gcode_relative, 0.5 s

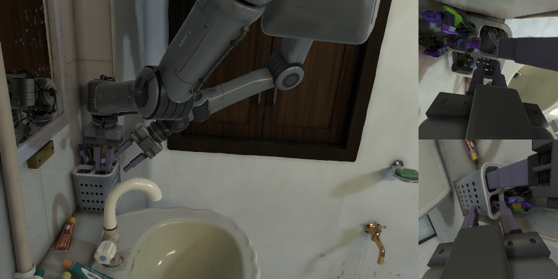R 529 -54 140, 59 52 -62, 60 24 77, 44. L 542 10 150, 7 3 -100, -93 -37 -7, 20. Base. Camera -110 777 642, 36 -85 -38, -91 -41 5

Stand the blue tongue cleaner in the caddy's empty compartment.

T1 G91 G1 X-35.9 Y-36.4 Z36.4
T2 G91 G1 X1.8 Y1.6 Z27.9 A0.5 B-1.8 C0.0 S20.4
